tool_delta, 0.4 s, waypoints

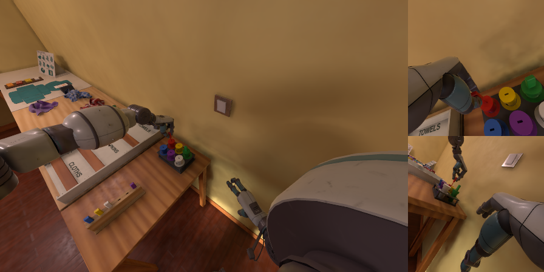R 151 670 262, -21 82 54, -30 -58 76, 119, tips 21 -14 152, 30 130 154, 6 130 154. L -215 583 614, 3 100 4, -51 5 -86, 0, tips 21 -44 153, 24 -70 155, 9 -56 79. Camera 743, 0 70 71, 100 0 0

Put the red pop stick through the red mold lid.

R500501500t500500500i500500500m500500500 L499501529500500500500t502490497i502511496m500500500
